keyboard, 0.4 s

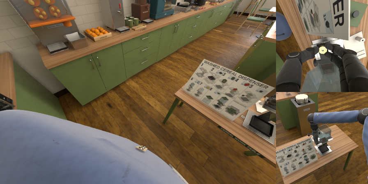R 800 474 297, 3 100 -6, 90 0 43, 17, tips 0 -20 176, 15 18 178, -15 19 178. Base. Camera 685, -1 78 62, 100 1 0

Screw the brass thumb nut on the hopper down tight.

> a1 z6 thumb 0 -18 6 index 0 15 4 middle 0 17 5
